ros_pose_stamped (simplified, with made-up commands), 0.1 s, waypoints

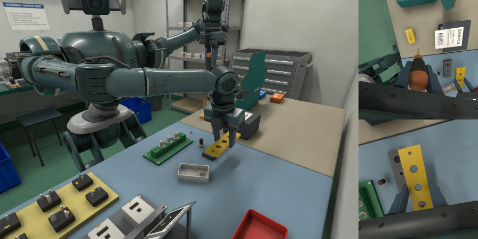R 534 88 82, 0 21 -98, 100 1 0, 41. L 331 304 270, 0 -1 -100, 94 -34 0, 29. Base. Camera 775 -405 413, -59 68 -43, 76 65 -1
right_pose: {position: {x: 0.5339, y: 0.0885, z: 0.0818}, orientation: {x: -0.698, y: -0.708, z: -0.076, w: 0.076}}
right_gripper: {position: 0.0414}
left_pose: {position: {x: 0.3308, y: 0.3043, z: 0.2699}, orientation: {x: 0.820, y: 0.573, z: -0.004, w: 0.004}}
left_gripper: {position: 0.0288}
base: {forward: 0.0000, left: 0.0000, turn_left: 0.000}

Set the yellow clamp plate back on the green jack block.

right_pose: {position: {x: 0.4540, y: 0.0592, z: 0.0832}, orientation: {x: -0.702, y: -0.704, z: -0.077, w: 0.079}}
right_gripper: {position: 0.0314}
left_pose: {position: {x: 0.3308, y: 0.3039, z: 0.2703}, orientation: {x: 0.820, y: 0.573, z: -0.002, w: 0.003}}
left_gripper: {position: 0.0000}
base: {forward: -0.0006, left: -0.0002, turn_left: 0.000}
